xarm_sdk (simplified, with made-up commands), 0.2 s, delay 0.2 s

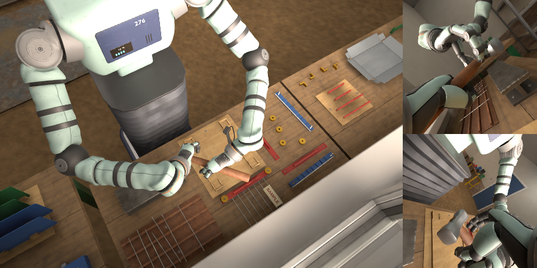R 432 -3 171, 4 25 -97, -63 76 17, 44, tips 13 11 104, 17 68 105, 3 68 105. L 492 15 118, 1 -44 -90, -16 89 -44, 0, tips 29 -55 86, 17 -36 54, 5 -34 54. Base. Camera 708 -135 1001, -37 22 -90, 52 85 0
right.set_servo_cartesian([432.4, -2.7, 171.3, 169.9, 10.6, -142.3])
right.set_gripper_position(462)
right.move_thumb(12.9, 11.4, 104.3)
right.move_index(17.4, 67.6, 105.4)
right.move_middle(3.3, 68.0, 105.1)
left.set_servo_cartesian([492.3, 14.9, 117.7, -154.1, -3.5, -171.6])
left.set_gripper_position(0)
left.move_thumb(29.5, -54.9, 85.6)
left.move_index(17.1, -35.6, 54.1)
left.move_middle(4.8, -33.9, 53.7)
base.move(0.0, 0.0, 0.0)

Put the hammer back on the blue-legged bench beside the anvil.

right.set_servo_cartesian([432.2, -2.6, 171.6, 169.9, 10.6, -142.3])
right.set_gripper_position(348)
right.move_thumb(12.9, 16.4, 104.3)
right.move_index(17.4, 61.6, 105.5)
right.move_middle(3.3, 61.8, 105.1)
left.set_servo_cartesian([492.1, 15.1, 118.7, -154.0, -3.9, -171.6])
left.move_thumb(28.9, -57.6, 83.8)
left.move_index(18.0, -40.6, 46.1)
left.move_middle(3.8, -33.9, 52.7)
base.move(0.0, 0.1, 0.0)
